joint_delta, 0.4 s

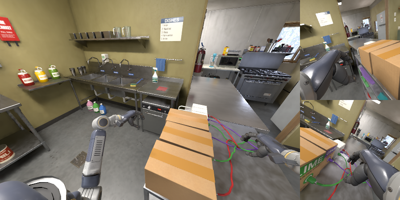R joints 66 46 -50 104 53 -65 6, 562 -301 216, 40 25 -88, 91 3 42, 47, tips 15 16 124, 24 78 125, 7 77 125, -10 40 66, -22 39 59. L joints 44 30 -19 99 60 -73 -12, 562 253 202, 38 -51 -77, -87 8 -48, 41, tips 15 -18 125, 24 -75 126, 6 -75 125, -10 -40 66, -22 -39 59. Torso joints 641. Base. Camera 119 30 638, 82 29 -49, 33 -94 0

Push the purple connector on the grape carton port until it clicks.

done
